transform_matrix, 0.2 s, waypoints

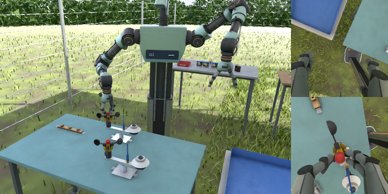R 292 -364 185, 0 0 -100, -82 57 0, 30, tips 0 -24 145, 12 23 147, -12 23 146. L 411 362 452, 0 0 -100, 0 -100 0, 126, tips 0 75 145, 12 -74 147, -12 -74 147. Base. Camera 1764 -27 885, -93 -5 -36, -6 100 2
right matrix: -0.567 -0.824 0.001 0.292 -0.824 0.567 0.003 -0.364 -0.002 0.001 -1.000 0.185; gripper: 0.030; thumb: 0.000 -0.024 0.145; index: 0.012 0.023 0.147; middle: -0.012 0.023 0.146
left matrix: 1.000 0.000 -0.002 0.411 0.000 -1.000 0.000 0.362 -0.002 0.000 -1.000 0.452; gripper: 0.126; thumb: 0.000 0.075 0.145; index: 0.012 -0.074 0.147; middle: -0.012 -0.074 0.147
base: 0.000 0.000 0.000

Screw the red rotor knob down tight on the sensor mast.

right matrix: 0.120 -0.993 -0.001 0.292 -0.993 -0.120 -0.004 -0.364 0.003 0.001 -1.000 0.185; gripper: 0.018; thumb: 0.000 -0.018 0.145; index: 0.012 0.016 0.147; middle: -0.012 0.017 0.146
left matrix: 1.000 0.000 -0.001 0.412 0.000 -1.000 0.000 0.362 -0.001 0.000 -1.000 0.452
base: 0.000 0.000 -0.001
